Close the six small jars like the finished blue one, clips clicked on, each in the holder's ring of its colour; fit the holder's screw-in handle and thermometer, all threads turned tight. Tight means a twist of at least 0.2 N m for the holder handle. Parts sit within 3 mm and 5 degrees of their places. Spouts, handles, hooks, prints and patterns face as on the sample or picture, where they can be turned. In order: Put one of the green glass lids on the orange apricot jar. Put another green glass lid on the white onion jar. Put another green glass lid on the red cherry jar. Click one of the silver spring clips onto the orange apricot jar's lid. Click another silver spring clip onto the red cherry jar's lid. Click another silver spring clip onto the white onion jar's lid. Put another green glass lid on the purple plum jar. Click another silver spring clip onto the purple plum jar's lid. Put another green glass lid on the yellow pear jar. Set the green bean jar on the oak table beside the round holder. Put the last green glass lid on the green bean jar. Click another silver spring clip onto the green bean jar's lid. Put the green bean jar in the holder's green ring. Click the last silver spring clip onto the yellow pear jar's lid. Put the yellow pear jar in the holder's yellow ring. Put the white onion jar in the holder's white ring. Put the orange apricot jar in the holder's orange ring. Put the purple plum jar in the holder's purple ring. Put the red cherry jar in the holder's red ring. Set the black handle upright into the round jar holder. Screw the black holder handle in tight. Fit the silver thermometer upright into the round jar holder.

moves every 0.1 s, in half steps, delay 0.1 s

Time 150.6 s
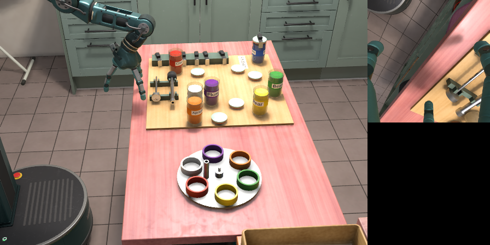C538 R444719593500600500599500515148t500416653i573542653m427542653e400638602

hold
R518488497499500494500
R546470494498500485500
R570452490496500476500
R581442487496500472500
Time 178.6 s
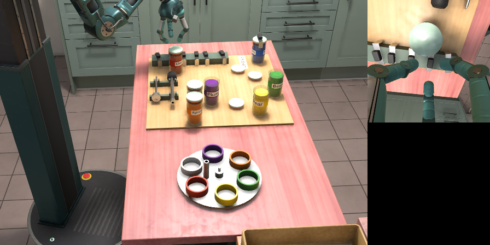C538 R481701650500600500407500537038t500474652i524514652m476514652e420669613

R488538538500522500500t500502500i498499500m502499500
R496542514t500504501i497498501m503498501
R499536502502502501500t500502501i498499501m502499501
R500526500t500504498i495497498m505497498
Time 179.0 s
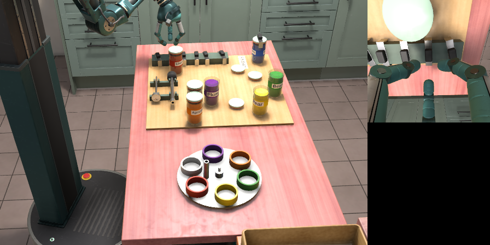C538 R479709657500600500413500549033t500476653i522512653m478513652e421667618

R500512500t500501500i499499500m502499500
R500504500
Rt500499501
hold
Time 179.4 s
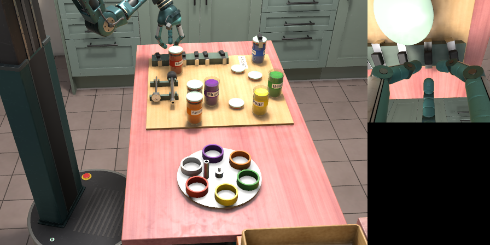C538 R479712657500600500413500549029t500477653i520511652m481511652e421668617

R501504498
R501528498500498500500
R499550497
R499546497500498500500
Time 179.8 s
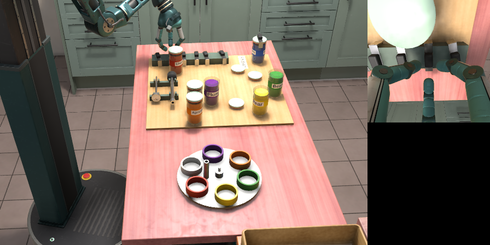C538 R479716657500600500412500548029t500477653i520512653m480511653e420668617

R500530500
R500516500
hold
hold
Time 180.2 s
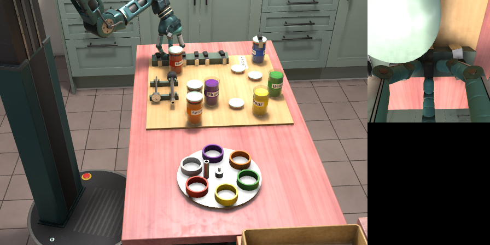C538 R479722657500600500412500548029t500477653i520512653m481511652e420668616

R501468498
R509440501
R540442504500498500500
R566464504498494499500
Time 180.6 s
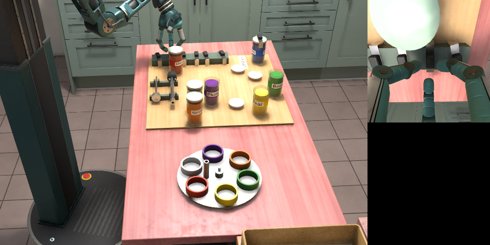C538 R480714657500600501412500548029t500477653i520512653m480511652e420668617

R563488502
R541504502500498500500
R521506501
R504502500500498500500
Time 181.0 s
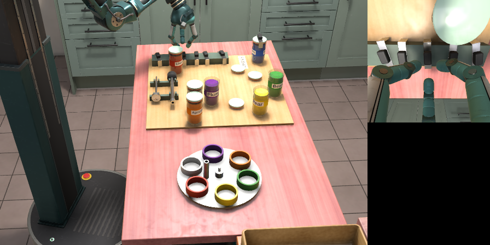C538 R492712658500600500411500545029t500477653i520512653m480511653e428664621

hold
hold
R500528500
R500554500
